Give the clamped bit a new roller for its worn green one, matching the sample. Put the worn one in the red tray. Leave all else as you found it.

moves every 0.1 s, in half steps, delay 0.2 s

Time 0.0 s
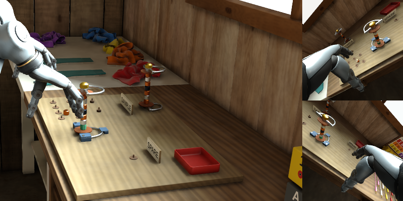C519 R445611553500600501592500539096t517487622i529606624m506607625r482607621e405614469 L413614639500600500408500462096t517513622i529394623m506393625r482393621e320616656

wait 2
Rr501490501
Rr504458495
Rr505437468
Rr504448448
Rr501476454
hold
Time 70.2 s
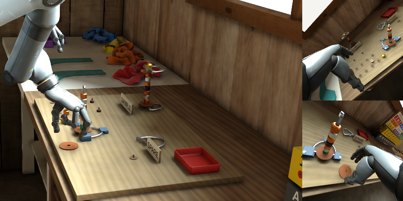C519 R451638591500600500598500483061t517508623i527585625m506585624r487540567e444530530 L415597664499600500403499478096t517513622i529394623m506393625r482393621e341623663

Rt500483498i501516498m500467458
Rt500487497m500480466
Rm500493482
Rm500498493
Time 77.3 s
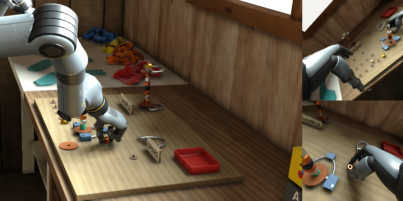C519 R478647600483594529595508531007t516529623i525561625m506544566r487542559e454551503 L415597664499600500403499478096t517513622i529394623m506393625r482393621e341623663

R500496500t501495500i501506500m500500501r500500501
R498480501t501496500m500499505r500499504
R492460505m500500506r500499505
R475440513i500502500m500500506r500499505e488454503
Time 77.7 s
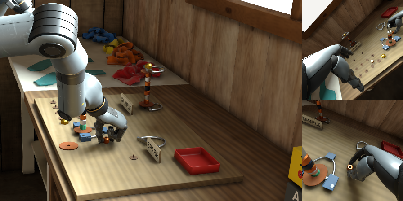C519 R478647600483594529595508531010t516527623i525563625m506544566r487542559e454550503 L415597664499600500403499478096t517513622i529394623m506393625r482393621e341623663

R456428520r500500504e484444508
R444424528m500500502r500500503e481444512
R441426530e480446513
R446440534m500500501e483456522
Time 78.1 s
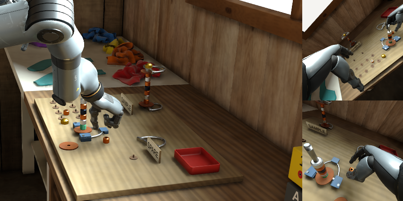C519 R473635602483594530595507531016t517524623i525568625m506544573r487540565e452542503 L415597664499600500403499478096t517513622i529394623m506393625r482393621e341623663

R452458537e488468529
R464480537e495484534
R475498532e500498533
R488502519e501502521
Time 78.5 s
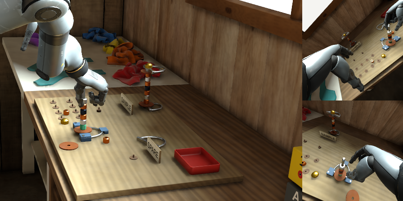C519 R461622610483594529595507531016t517524623i525568625m506544575r487540567e448532508 L415597664499600500403499478096t517513622i529394623m506393625r482393621e341623663

R497502507e501502506
hold
hold
Rt500502500i500497500
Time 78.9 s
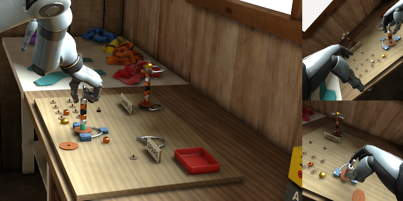C519 R457622614483594529595508531016t517524623i525568625m506544575r487540567e448532512 L415597664499600500403499478096t517513622i529394623m506393625r482393621e341623663

Rt500504500i500495500
Rt500504500i500495500
Rt500504500i500495500
Rt500503500i500495500
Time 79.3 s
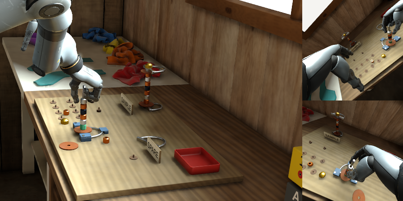C519 R458622614483594529595508531013t517525623i525566625m506544575r487540567e448532512 L415597664499600500403499478096t517513622i529394623m506393625r482393621e341623663

Rt500503500i500495500
Rt500503500i500500499
Rt500501500i500497499
Rt500504499i499493498m500500499r500500499
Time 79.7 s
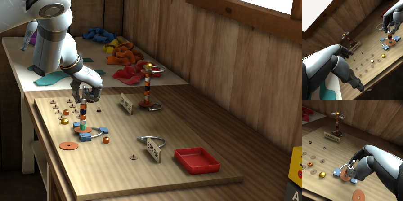C519 R458622614483594529595508531007t517529623i525561625m506544575r487540567e448532512 L415597664499600500403499478096t517513622i529394623m506393625r482393621e341623663

Rt501507498i499488497m500500497r500500497
R500498500t501509497i499488496
R500488500t501510497m500500497r500500497
R500472500m500500497r500500497
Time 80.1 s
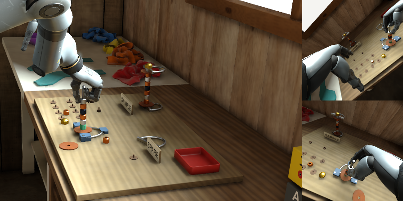C519 R458622614483594529595508531006t517530623i525560625m506544574r487541565e448532512 L415597664499600500403499478096t517513622i529394623m506393625r482393621e341623663

R499454498t502510498m500500497
R499440498t503510498m500500497r500500497e477462486
R500430500e472456485
R501430494m500500497r500500497e475462478
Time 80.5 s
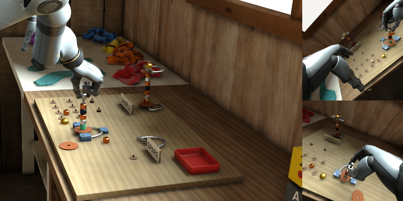C519 R458617614483594529595508531005t516530623i525559625m506544570r487541562e446529511 L415597664499600500403499478096t517513622i529394623m506393625r482393621e341623663

R514464465e484484456
R525504435e495506435
R530536420t502509498i499491497m500500497r500501498e503524430
R529554423t502506498i499494498m500501498r500501499e507534436
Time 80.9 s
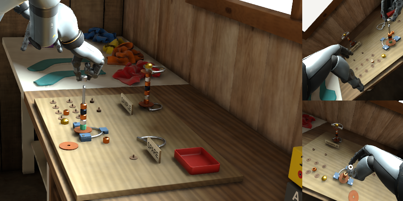C519 R459604611483594529595507531005t516530623i525559625m506544566r487541558e442522505 L414597664499600500403499478096t517513622i529394623m506393625r482393621e341623663

R523572438t502505499i499496499m500501500r500501500e513544454
R516586457m500500502r500501502e521552473
R508594471t502505499r500500502e527558490
R507598481m500499502r500500502e531564500
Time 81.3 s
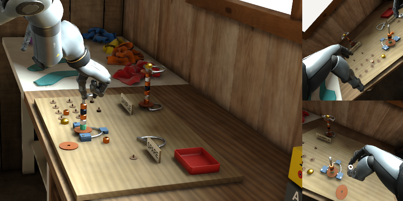C519 R465615596483594530595508531006t516529623i525560625m506545564r487542557e443529492 L415597664499600500403499478096t517513622i529394623m506393625r482393621e341623663

R504598488e530566507
R500592493e527566509
R500572496i499494498e519552512
R499548498e511536507
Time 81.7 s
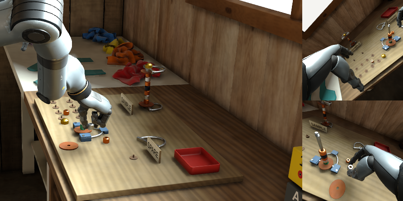C519 R467636591483594529595508531006t517529623i525560625m506544567r487542560e449543491 L415597664499600500403499478096t517513622i529394623m506393625r482393621e341623663

R500524500t501506499i499493498e506518506
R500506500r500500499
Rm500500499
Ri499494498
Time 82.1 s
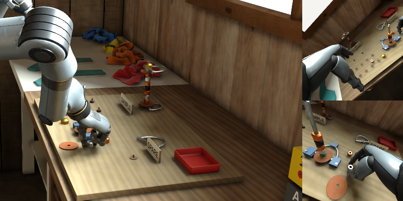C519 R467648591483594529595508531006t517529623i525560625m506544567r487542560e452551493 L415597664499600500403499478096t517513622i529394623m506393625r482393621e341623663

hold
hold
R500498500t501503499i500497499
R500496500t500501500i500501500
Rt500499500
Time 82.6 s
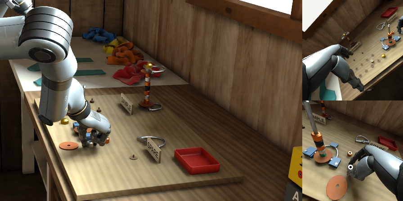C519 R467648591483594529595508531006t517529624i525559625m506544566r487542559e452551493 L415597664499600500403499478096t517513622i529394623m506393625r482393621e341623663

Rt500498500i500501500
Rt500497500i500502500
R500496500t500497500i500503500
R499482503t500495500i501508500m500500503r500499503
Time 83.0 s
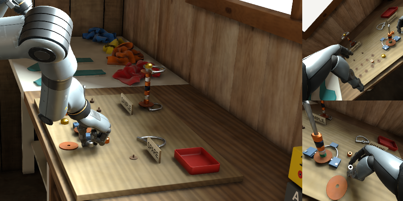C519 R467647591483594529595508531009t517528624i525561625m506544566r487542559e452551493 L415597664499600500403499478096t517513622i529394623m506393625r482393621e341623663

R498464508t500498500i501506500m500500506r500499505
R491448527m500500506r500499505
R485438547m500500505r500499505e495454534
R480434562m500500503e495452548
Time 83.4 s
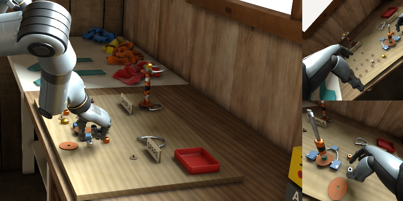C519 R467642592483594529595508531016t517523624i525568625m506544570r487541562e452548493 L415597664499600500403499478096t517513622i529394623m506393625r482393621e341623663

R478438566m500500502r500500502e493454552
R477454562e494464554
R477470557
R479488546
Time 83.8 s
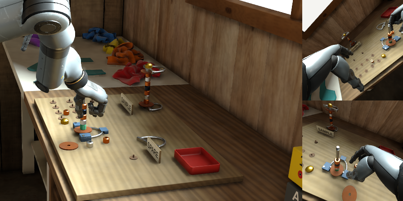C519 R462628605483594529595508531016t517524624i525569625m506544574r487540566e450539502 L415598664499600500403499478096t517513622i529394623m506393625r482393621e341623663

R484500534
R490502518
hold
hold
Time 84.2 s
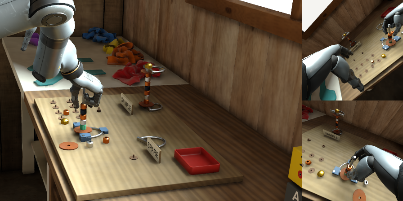C519 R458626614483594529595508531016t517524624i525569625m506544574r487540566e450536512 L415597664499600500403499478096t517513622i529394623m506393625r482393621e341623663

hold
hold
Rt500503500i500496500
Rt500505500i499494500
Rt500505500i499494500
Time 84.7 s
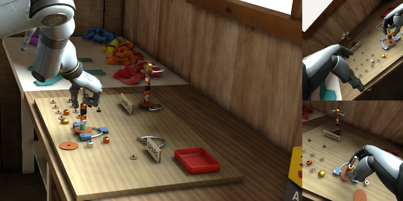C519 R458626614483594529595508531016t517524624i525569625m506544574r487540566e450537512 L415597664499600500403499478096t517513622i529394623m506393625r482393621e341623663

Rt500505500i499493500
Rt500504500i499493500
Rt500504500i500498499
Rt500502499i499495498
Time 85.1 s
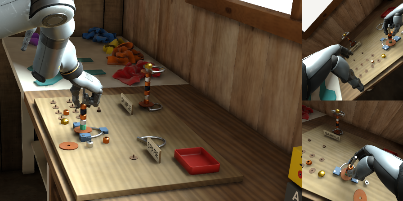C519 R458626614483594529595508531008t517529624i525563626m506544574r487540566e450537512 L415597664499600500403499478096t517513622i529394623m506393625r482393621e341623663

Rt501506498i499491497m500500499r500500498
Rt501510497i499487496m500500497r500500497
hold
R500498500m500500497r500500497
